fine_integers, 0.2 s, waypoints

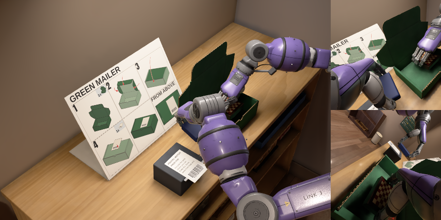R 595 -90 55, 20 -2 -98, 7 100 0, 85, tips 15 -2 125, 21 97 125, 4 97 125, -13 97 122. L 587 143 138, -7 -20 -98, -94 33 0, 70, tips 15 -5 124, 21 -90 125, 4 -90 125, -12 -90 122. Base. Camera 150 934 1035, 42 -60 -68, -82 -58 0
59462,-9041,5460,1019,29359,-149,8466,1538,-239,12455,2119,9723,12542,407,9730,12513,-1272,9738,12183,58686,14326,13842,17116,-24183,1775,6977,1477,-529,12424,2098,-8988,12516,387,-9024,12517,-1231,-8986,12161,0,0,0

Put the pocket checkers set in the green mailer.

59465,-9040,2861,1020,29333,-147,6978,1545,2858,12457,2090,8111,12638,476,8729,12512,-1258,9252,12248,58679,14345,13867,17114,-24180,1780,5494,1425,-2739,12233,2072,-7792,12515,391,-8432,12501,-1258,-8528,12174,19,0,0
